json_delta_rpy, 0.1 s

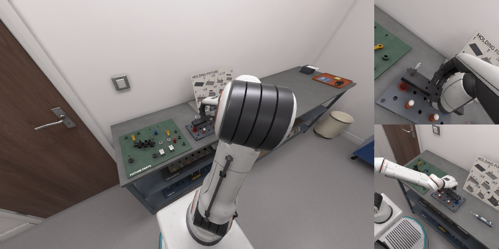R 506 -292 101, 7 2 -100, 100 2 7, 34, tips 22 39 176, 33 94 178, 9 94 177, -14 61 79, -32 59 72. Base. Head -28 45. Camera 13 117 658, 63 -34 -70, -47 -88 0

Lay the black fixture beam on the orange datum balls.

{"arm": {"position": {"x": -0.1, "y": 0.1, "z": -3.8}, "rotation": {"roll": 0.2, "pitch": 0.1, "yaw": 0.1}, "grip": 0.14}}
